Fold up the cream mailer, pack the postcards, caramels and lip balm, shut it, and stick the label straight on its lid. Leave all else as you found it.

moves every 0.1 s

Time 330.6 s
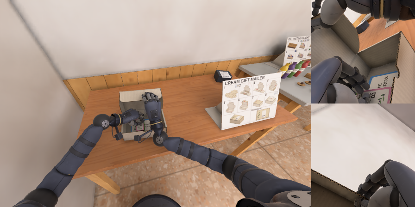C544 R483593359465500594500400499000t515538624i521550625m504551625r488551623l473550609e576621286 L475633348531592526429540443006t516460620i520439626m504439626r488439622l472437609e405620258 E492544

R498516510i499484492r501491495l499500500 Lt499538505
R498514510497499500500
R498513509495499500500
R499513507
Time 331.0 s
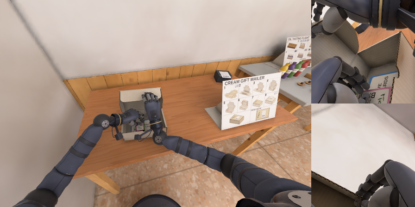C544 R483594362465498594500400498000t514538624i520551625m504553625r487552623l472550609e574620287 L475633349531592526429540443006t516460620i520439626m504439626r488439622l472437609e405620258 E492544

R499512506t504531484m501492496r503489494l501499500
hold
Lt499537505
R499511503t502521491i500488495m500494498r501493497 Lt499540505i501498500m500497500r500497500l500497500
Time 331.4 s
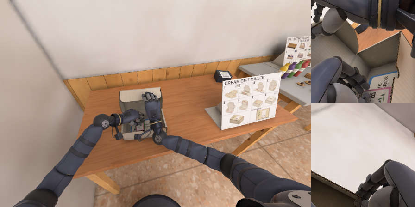C544 R483595362465499594500400499000t514539623i520551625m504553625r488553622l473550609e574620287 L475633349531592526429540443006t516460620i520439626m504439626r488439622l472437609e405620258 E492544

R500509497493500499500t500505499i500497499m500498500r500498500l499500500 Lt499541505
R501507492490500499500t500499500i499501500m500501500r499501500l500501500
R501503489489499499500t500498500i499502500m500502500r499502500l500501500 Lt499542504
R501497488488499499500t500497499i499502499m500502499r500503499l500503500
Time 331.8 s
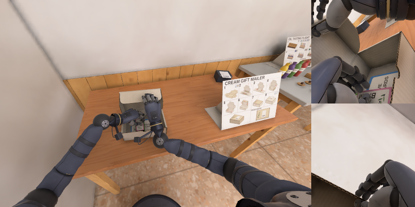C544 R484595357465508593499400508004t514536624i520554626m504556626r487556623l473551609e576622283 L475633348531592526429540443009t516460621i521437626m504436626r488436622l472434609e405620258 E492544

R502490486485500498500t500495499i500506499m500505499r500504499l500507500 Lt499542504
R502484485483501498500t501487500i500515499m500514499r500519500l499518500 L497517496t499543504
R502479486483500498500t501480501i501522499m501519499r501519499l500526499e496502499 L497504490
R501477490482500498500t501479501i501526499m500519500r501520499l501529499e493497510 L495491484
